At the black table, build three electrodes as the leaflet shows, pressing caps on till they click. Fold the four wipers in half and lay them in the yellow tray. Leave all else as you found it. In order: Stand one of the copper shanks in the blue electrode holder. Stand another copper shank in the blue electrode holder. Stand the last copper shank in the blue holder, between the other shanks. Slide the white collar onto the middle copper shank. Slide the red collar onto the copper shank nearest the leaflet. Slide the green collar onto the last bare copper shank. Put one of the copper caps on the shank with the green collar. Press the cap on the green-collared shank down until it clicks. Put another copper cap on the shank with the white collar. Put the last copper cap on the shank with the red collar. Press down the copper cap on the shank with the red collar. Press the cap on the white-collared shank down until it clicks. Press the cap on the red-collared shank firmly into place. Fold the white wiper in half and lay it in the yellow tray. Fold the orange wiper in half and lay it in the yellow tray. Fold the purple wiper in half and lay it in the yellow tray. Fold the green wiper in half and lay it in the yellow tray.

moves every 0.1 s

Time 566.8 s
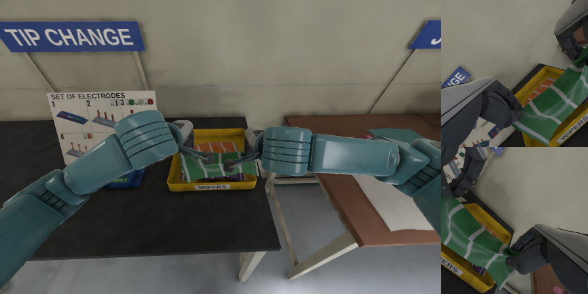C543 R523584333500597523500477597000t516540623i521553625m504554624e595556296 L479578332500597524500524403000t515459623i521445625m504445624e416574293 E500543

B512500505
B525502511
B533503514
B529502512
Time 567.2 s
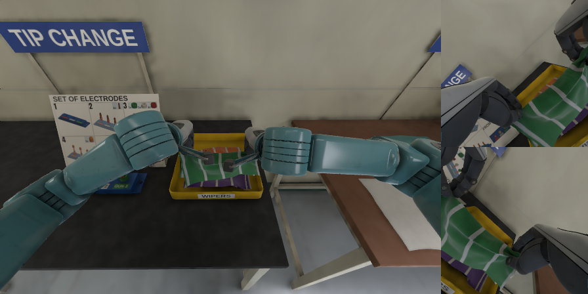C543 R523584332500597523500477597000t516540623i521553625m504554624e596556293 L479579332500597523500523403000t515459623i521445625m504445624e417574290 E500543

B515501506
hold
hold
hold
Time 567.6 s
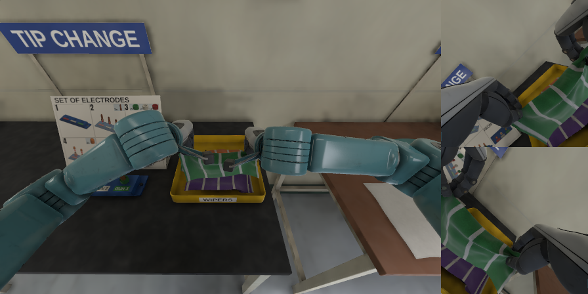C543 R523583333500597524500476597000t516540623i521553625m504554624e595556297 L479578332500597524500524403000t515459623i521445625m504445624e416574293 E500543

hold
hold
hold
hold
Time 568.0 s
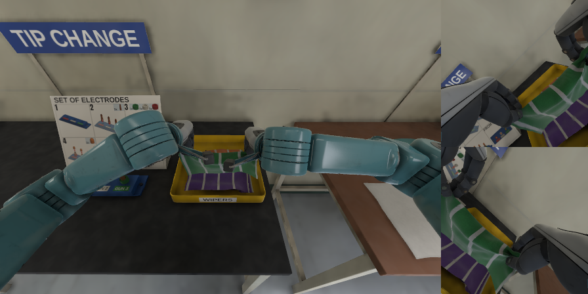C543 R523583333500597523500477597000t516540623i521553625m504554624e595556296 L479578332500597524500524403000t515459623i521445625m504445624e416574293 E500543

hold
hold
hold
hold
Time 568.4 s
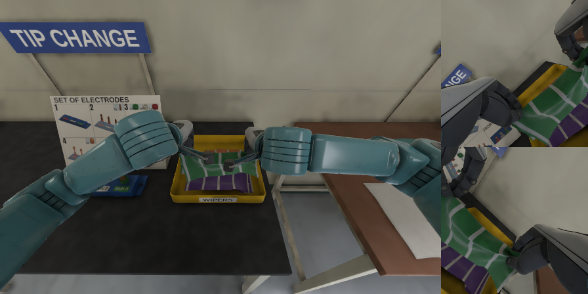C543 R523584332500597523500477597000t516540623i521553625m504554624e595556296 L479578332500597524500524403000t515459623i521445625m504445624e416574293 E500543

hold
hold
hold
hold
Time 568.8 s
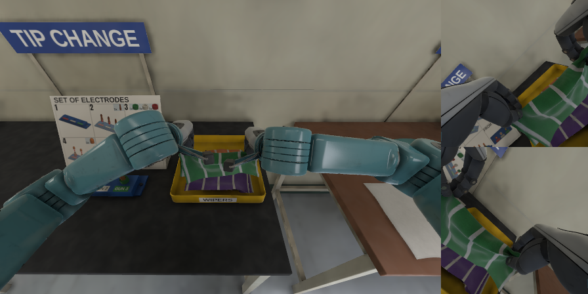C543 R523584332500597523500477597000t516540623i521553625m504554624e595556296 L479578332500597524500524403000t515459623i521445625m504445624e416574293 E500543

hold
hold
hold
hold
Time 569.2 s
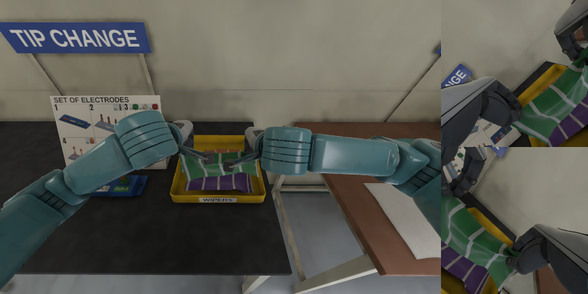C543 R523584332500597523500477597000t516540623i521553625m504554624e595556296 L479578332500597524500524403000t515459623i521445625m504445624e416574293 E500543

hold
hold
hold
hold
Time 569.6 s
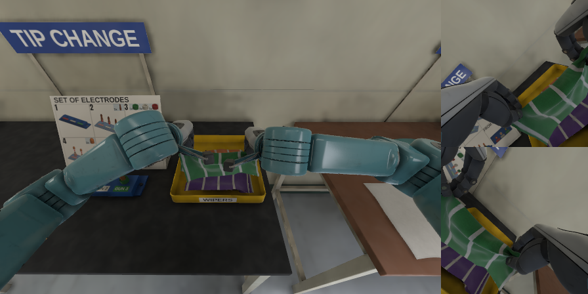C543 R523584332500597523500477597000t516540623i521553625m504554624e595556296 L479578332500597524500524403000t515459623i521445625m504445624e416574293 E500543

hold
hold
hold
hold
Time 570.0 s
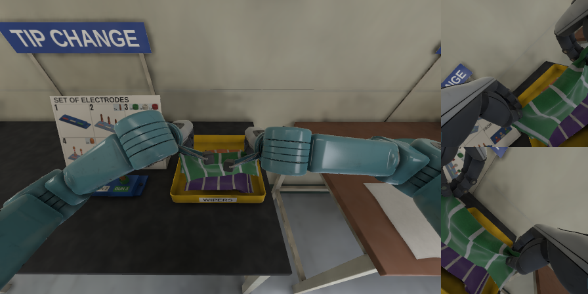C543 R523584332500597523500477597000t516540623i521553625m504554624e595556296 L479578332500597524500524403000t515459623i521445625m504445624e416574293 E500543

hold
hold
R500501508 L500501508
R500501517501500500500 L500501517501500500500
